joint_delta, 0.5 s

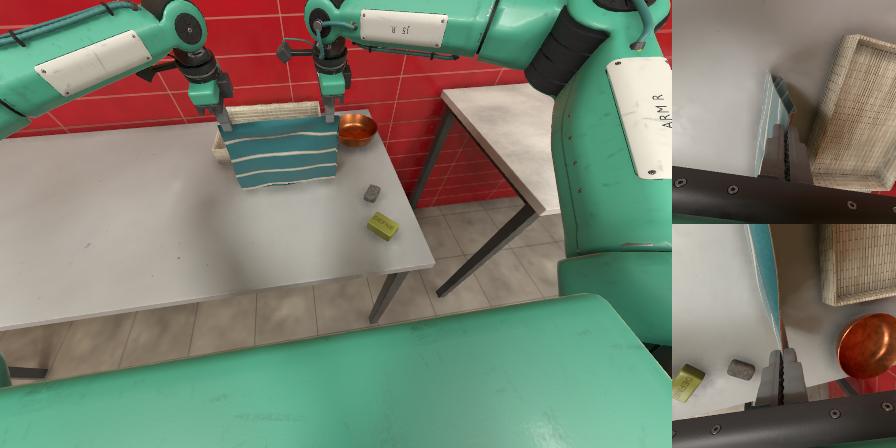R joints 108 22 -102 81 -81 82 -33, 689 -78 226, 17 0 -99, 99 2 17, 2. L joints 101 34 -90 86 90 -90 -37, 685 175 227, 17 0 -99, 99 1 17, 2. Torso joints 569. Base. Head -9 54. Camera 128 -10 549, 57 -9 -82, -15 -99 0

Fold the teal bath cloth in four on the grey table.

R488452502403480485456498 L503482489423481529444499 B500500500 E500500
